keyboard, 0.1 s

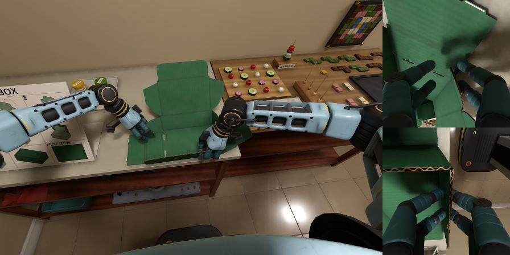R 53 557 279, -30 95 -9, 15 -5 -99, 0, tips 18 -9 129, 19 4 129, -19 7 130, -19 -6 130. L -180 559 376, 43 90 -2, -46 24 85, 32, tips 19 24 131, 19 -24 131, -19 -25 131, -19 26 131. Base. Head -7 55. Camera 604, 0 81 58, 100 0 0

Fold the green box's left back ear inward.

L> d17 w3 ring 0 -1 0
